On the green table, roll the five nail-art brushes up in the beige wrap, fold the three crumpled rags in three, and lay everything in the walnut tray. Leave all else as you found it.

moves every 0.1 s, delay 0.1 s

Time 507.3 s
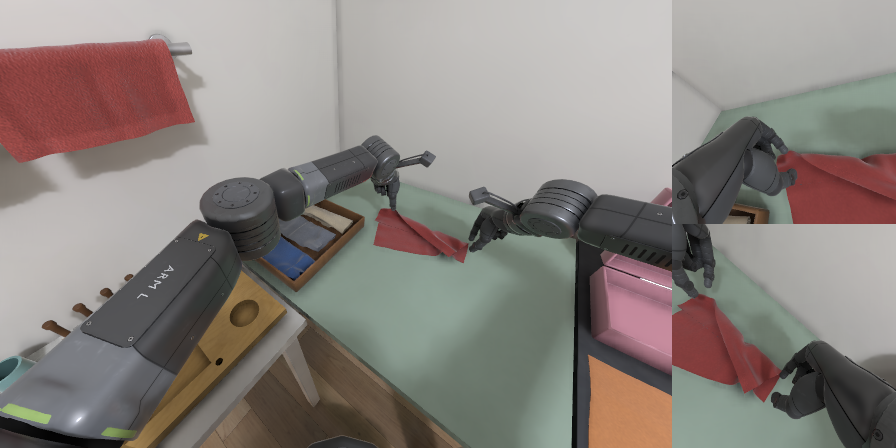C541 R581604349484599505537501593012t515528625i515566626m507543574r490540566l479539560e621543256 L538600387520598496478500402014t515473624i515433626m507456574r490460566l478460559e462551314 E512532

R498501502500506499500 L482496472500501502500
R499501502500506499500 L482499471500502501500
R498502501500506500500 L483504471500502501500
R498502501500506500500 L485508474500502502500
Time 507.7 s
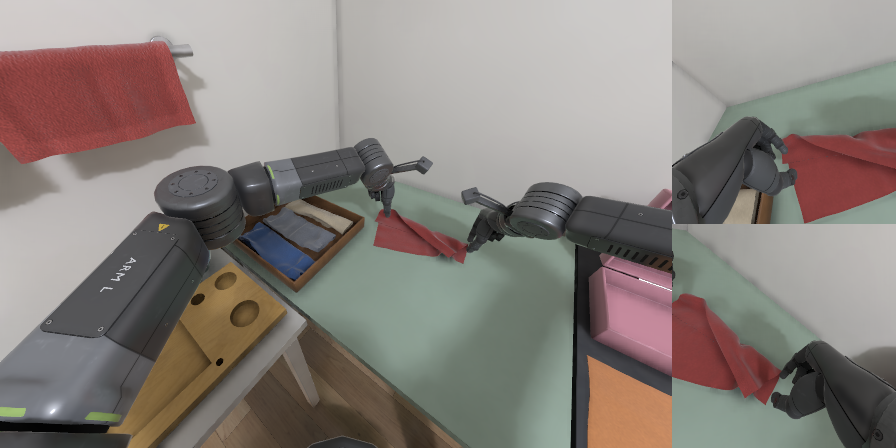C541 R581606350486599507545501590012t515528625i515566626m507543574r490540566l479539560e620542259 L532599377517598497477501403014t515473624i515433626m507456574r490460566l478460559e448547316 E512532

R498501501500505500500 L487510478
R499501501499504499500 L490512483500501502500
R499501501500504499500 L492513487
R498501501500504500500 L495512492500501501500
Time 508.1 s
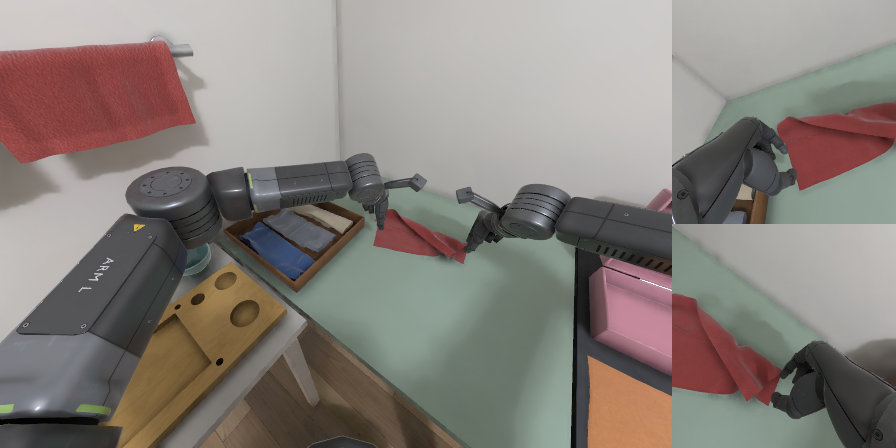C541 R581607350486599507551501586012t515528625i515566626m507543574r490540566l479539560e619543261 L527603368515599497475501403014t515473624i515433626m507456574r490460566l478460559e440548316 E512532

R498501500500503500500 L497511495
L499507497
hold
hold
